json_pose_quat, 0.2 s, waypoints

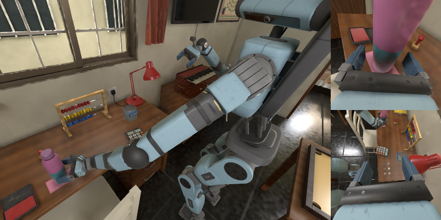R 485 -6 518, 15 84 -53, 95 2 30, 74. L 572 777 70, 51 84 -17, 86 -52 0, 94. Camera -44 781 813, 50 -63 -59, -73 -67 10
{"right": {"position": [0.485, -0.006, 0.518], "rotation": [0.241, -0.557, -0.673, -0.424], "gripper": 0.074}, "left": {"position": [0.572, 0.777, 0.070], "rotation": [0.317, -0.666, -0.376, -0.561], "gripper": 0.094}}

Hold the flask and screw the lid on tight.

{"left": {"position": [0.583, 0.795, 0.064]}}
